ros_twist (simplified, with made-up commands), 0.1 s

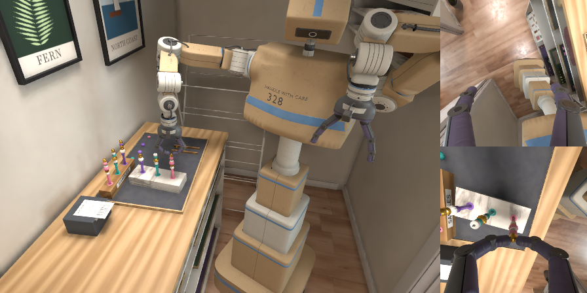R 384 -356 168, 0 0 -100, -58 82 0, 7, tips 0 -13 130, 0 11 131. L 334 238 419, 0 0 -100, 0 -100 0, 126, tips 0 75 146, 0 -74 147. Base. Camera 1030 307 806, -70 -46 -54, -57 82 4

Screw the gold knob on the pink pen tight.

right_twist: {linear: {x: 0.003, y: -0.004, z: -0.001}, angular: {x: -0.02, y: -0.01, z: -1.98}}
right_gripper: {position: 0.000}
right_thumb: {thumb_x: 0.000, thumb_y: 0.000, thumb_z: 0.000}
right_index: {index_x: 0.000, index_y: -0.009, index_z: -0.010}
left_twist: {linear: {x: 0.000, y: 0.000, z: 0.000}, angular: {x: 0.00, y: 0.00, z: 0.00}}
left_gripper: {position: 0.126}
left_thumb: {thumb_x: 0.000, thumb_y: 0.000, thumb_z: 0.000}
left_index: {index_x: 0.000, index_y: 0.000, index_z: 0.000}
cmd_vel: {linear: {x: 0.000, y: 0.000}, angular: {z: 0.00}}
